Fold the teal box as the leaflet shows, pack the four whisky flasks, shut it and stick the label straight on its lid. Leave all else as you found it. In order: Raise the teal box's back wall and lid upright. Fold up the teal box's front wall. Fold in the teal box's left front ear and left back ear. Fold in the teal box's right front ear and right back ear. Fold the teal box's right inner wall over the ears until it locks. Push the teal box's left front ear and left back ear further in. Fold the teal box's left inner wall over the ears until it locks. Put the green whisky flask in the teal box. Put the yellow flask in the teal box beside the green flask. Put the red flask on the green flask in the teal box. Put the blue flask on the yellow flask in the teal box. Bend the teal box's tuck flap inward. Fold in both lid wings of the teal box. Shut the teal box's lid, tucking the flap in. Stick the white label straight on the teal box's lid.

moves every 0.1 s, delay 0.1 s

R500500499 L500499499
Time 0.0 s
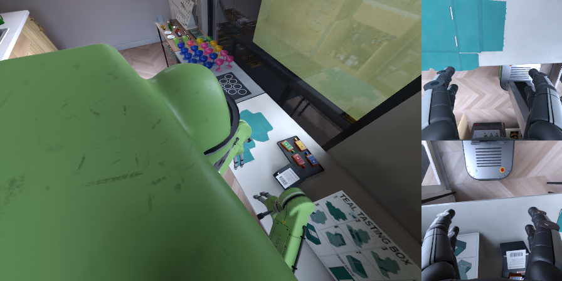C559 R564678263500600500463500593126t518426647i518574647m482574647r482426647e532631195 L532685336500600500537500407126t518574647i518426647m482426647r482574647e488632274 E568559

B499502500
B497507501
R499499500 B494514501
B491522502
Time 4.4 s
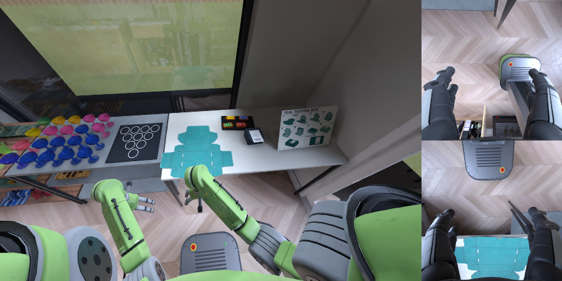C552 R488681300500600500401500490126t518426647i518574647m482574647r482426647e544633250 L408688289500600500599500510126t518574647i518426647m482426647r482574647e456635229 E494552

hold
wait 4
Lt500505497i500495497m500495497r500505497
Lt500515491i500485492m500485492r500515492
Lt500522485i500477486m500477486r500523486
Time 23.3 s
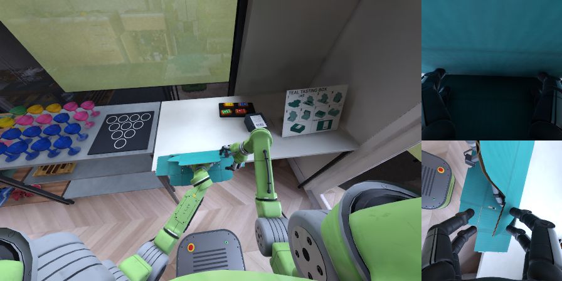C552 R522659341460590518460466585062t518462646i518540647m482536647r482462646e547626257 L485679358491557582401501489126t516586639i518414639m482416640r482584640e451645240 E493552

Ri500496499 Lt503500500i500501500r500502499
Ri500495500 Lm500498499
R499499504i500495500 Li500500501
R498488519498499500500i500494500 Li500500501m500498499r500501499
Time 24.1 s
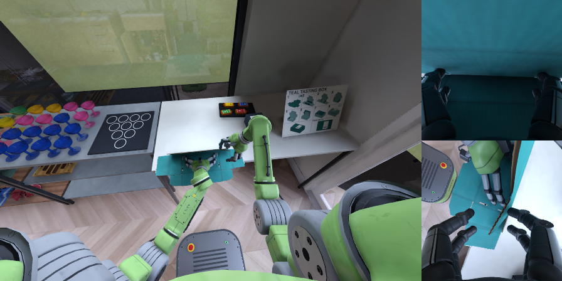C552 R521652353460591511453469583057t518462646i518535646m482538647r482462646e547620274 L485679358491557582401501489126t516586639i518413639m482414639r482586639e452645240 E493552

R514493548500487500500e506480554 Le499501499
R521497540502485498500i500501500
R528500531504484497500i500501500
R531502523505483497500i500502500
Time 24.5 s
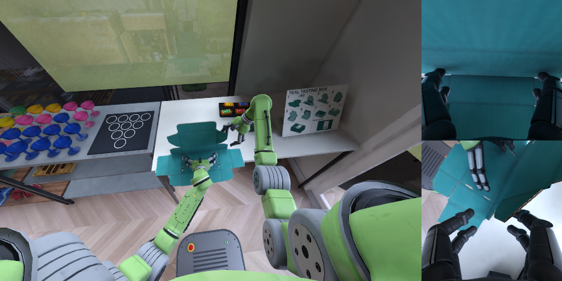C552 R527649372459591502438470573058t518462646i518536647m482538647r482462646e550611297 L485679357491557582401501489126t516587639i518413639m482414639r482586639e451645240 E493552

R531502515507482496500 L498511498
R518504495511482494500 L497503497497500501500
R502507475515483493500 L497494497495500501500
R495507464517483493500 L495488497494500500500
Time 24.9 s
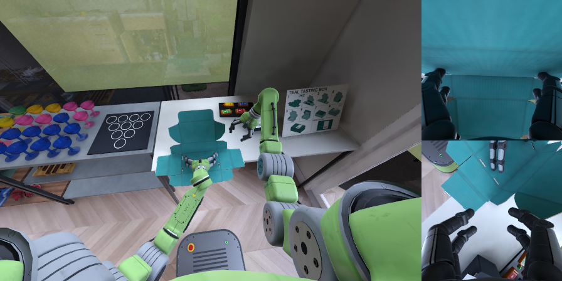C552 R539650377464593501420468550060t518462646i518538647m482538647r482462646e553609302 L485679357491558581401501489126t516587639i518413639m482414639r482586639e451645239 E493552

R494505461518482493500 L493484499492500499500
R494506461517482494500 L489490502485500499500t500501499i500499499m500498499r500502499
R494507463516482494500 L485497506479500498500
R494509464516482494500 L483501508476500497500
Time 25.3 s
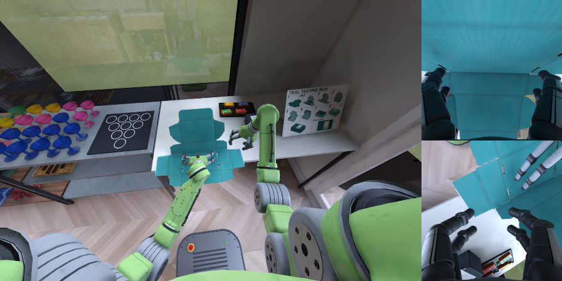C552 R537653362471594517407468518060t518462646i518538647m482538647r482462646e550624281 L482674357492570571401500489126t519587638i518413639m482413639r482587638e454643244 E493552

R492510463516483494500 L482502508475500497500
R485513460514485495500 L482502507475500497500
R477516458513487496500 L482501507476500498500
R474518457513488497500 L484503506479500498500
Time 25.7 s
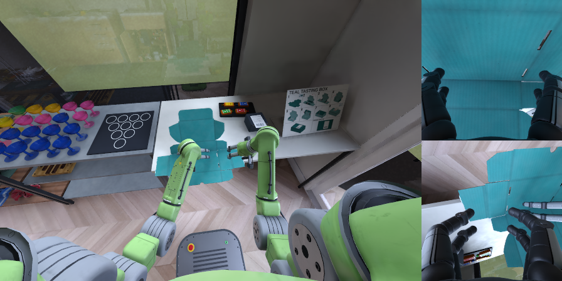C552 R533657346473591533404476487060t518462646i518538647m482538647r482462646e548635257 L474676359496591541401501489126t518588638i518412638m482412638r482588638e456637261 E493552

R473518457513489497500 L487506505483500498500
R473518457513489497500 L492510502490500499500
R473518457513489497500 L497514500
R473518457513489498500 L500516499
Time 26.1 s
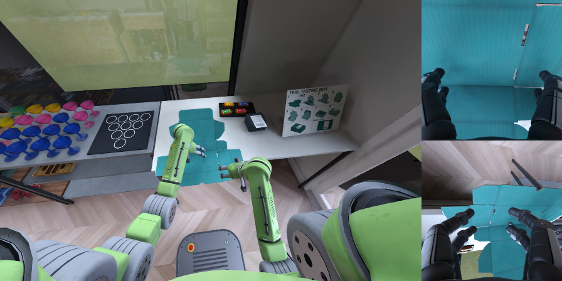C552 R522665328471584545407486467060t518462646i518538647m482538647r482462646e551639228 L469679361498598518401500489126t518588638i518412638m482412638r482588638e457631275 E493552

R474519459513489498500 L500515499
R476524466511491498500 L500512498
R479531475508493499500
R483540489504496500500e522495501 L499511498499500500500t501497502e500509498
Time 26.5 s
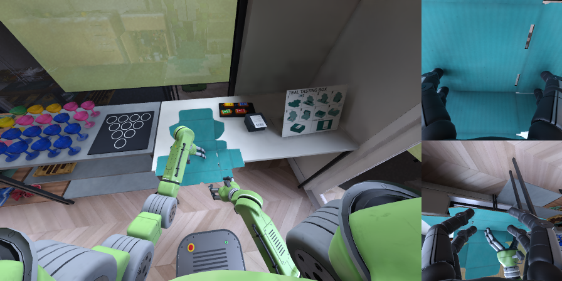C552 R510674312467576556413498451060t518462646i518538647m482538647r482462646e569633212 L468682363498598518401500489126t518590636i518411637m482412638r482588638e456631277 E493552

R487546502 L499511498
R489536519 Lt501496503
R491519530 Li500502502
R496494522 Lt500495503i500503502
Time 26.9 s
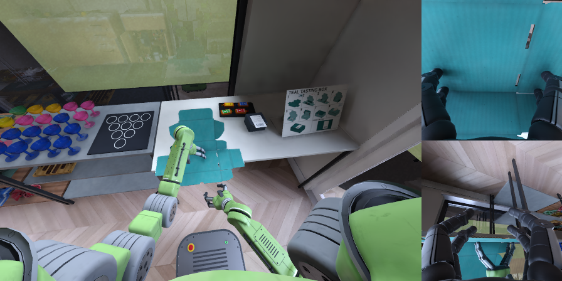C552 R504691312465574557415501448060t518462646i518538647m482538647r482462646e572634216 L468682362498599517401500489126t518590636i518410637m482412638r482588638e456632277 E493552

R498473509 Lt500494503
R498464507 Lt500493504i500505503
R498464512
R497468519r500498500 Lt500492505i500506504
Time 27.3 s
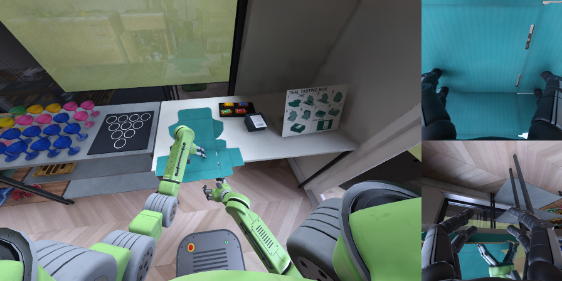C552 R503684318465574557415500448060t518462646i518538647m482538647r482463646e567636218 L468682362498599517401500488126t518591636i518409636m482412638r482588638e456632277 E493552

R496474526
R496482532 Lt501491505i500507504
R496491535 Lt501491505
R495500535r500497501 Li500508505
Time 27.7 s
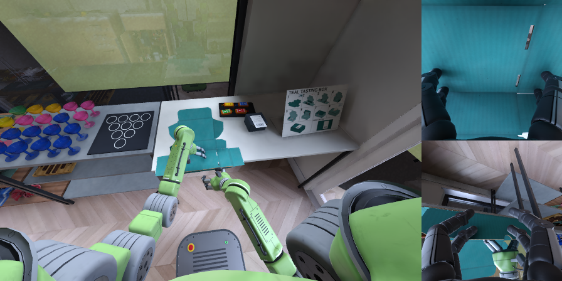C552 R502674328465575557415500448060t518462646i518538647m482538647r482463646e560638225 L468682362498599517401500488126t518590636i518409636m482412638r482588638e457632277 E493552

R495508532 Lt501490506i500509505
R497508521 Lt501489506
Li500510506
Rr500495501 Lt500488506i500511506
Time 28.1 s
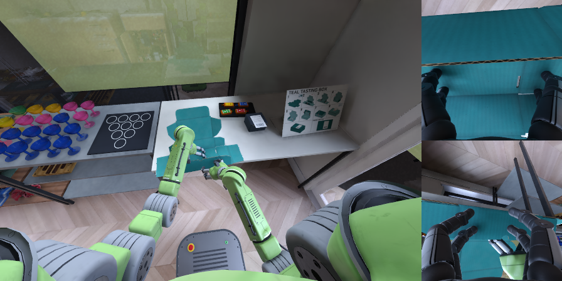C552 R501675340465574557415500448060t518462646i518538647m482538647r482464646e553641235 L469682362497599517401500488126t519590637i518409636m482412638r482588638e457632277 E493552

hold
R500499498t500498500i500503500m500503500r500492501 Li500512506
R501494485t500492500i500508499m500508500r500485500 Lt501487507i500513507
R503490470t500487500i500513499m500514500r500477499
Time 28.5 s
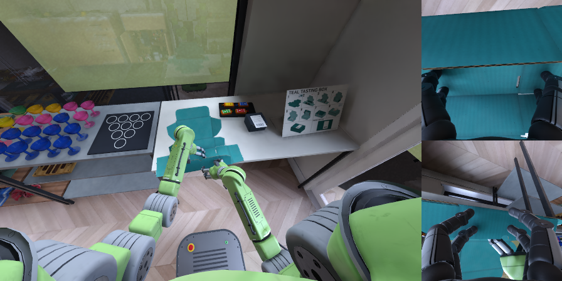C552 R501675340465574557415501448061t518462646i518538647m482538647r482464647e553641235 L468682362497599517401499488126t518590637i518409636m482412638r482588638e457632277 E493552

R504490462t500483500i500517500m500517500r500471498 Lt501486507i500514507
R504491463t500487500m500513500r500474497 Lt500486507i500514508
R505484475i500508500m500508500r500482497 Lt500485507i500515508
R504476492r500501500 L500509496
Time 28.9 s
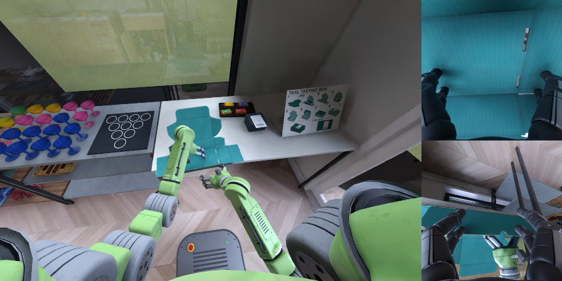C552 R502671325465574557415501448094t518444647i518555647m482555647r482435646e561637224 L468682362497599517401499488126t519590637i518409636m482412638r482588638e457632277 E493552

R504475511r500510502 L500499497i500516508
R504479526r500512502 L500486497t501485507i500516508
R500485534496503499500r500508501 L500470498
R495489535492506497500 L498457499501499499500t500504498i500498499
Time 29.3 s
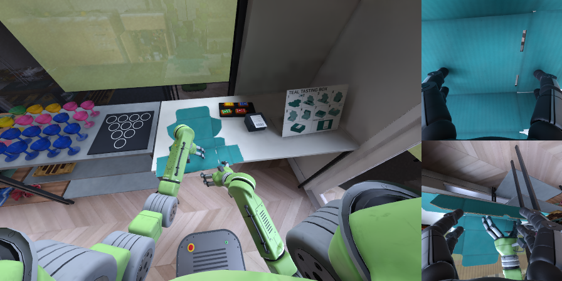C552 R504661328465574557415500448100t518442646i518558647m482558647r482438646e558637226 L469680361498599516401500489126t519577643i518421642m482412638r482588638e457632276 E493552

R491493533488509496500 L492456494499495497500t500511495i500490495
R488496532485512495500 L483460488498489494500t500512495i500489494
R486496532484513494500 L470470481496481490500i500492496
R486496532484513494500 L460480475494474486500t500503498
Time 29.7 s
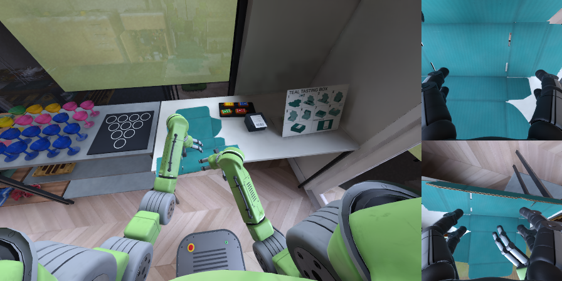C552 R501659343476585547409497460100t518442646i518558647m482558647r482442646e546637250 L465662359501599516402504481126t519585640i518416640m482412638r482588638e455627277 E493552

R487497532484513494500 L457487474493471484500i500498499
R487498531484513494500 L458490477492471485500
R489502528486511495500 L464495486491470486500
R491509523489509496500 L469501495490470487500
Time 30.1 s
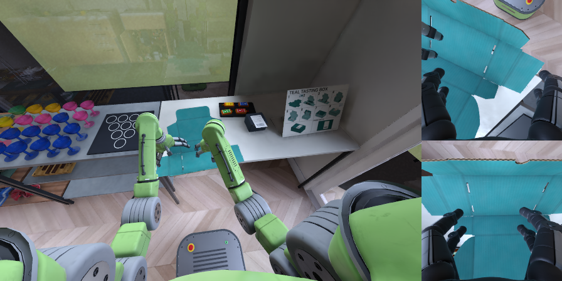C552 R496658357492596528402498479100t518442646i518558647m482558647r482442646e534627276 L448655348518598510421521443126t519588638i518412638m482412638r482588638e446622271 E493552

R496522513493506497500 L472504500489471487500
R500534504 L474505501489471487500
R501538499 L480511497490472486500
R501534497 L488518493490473485500
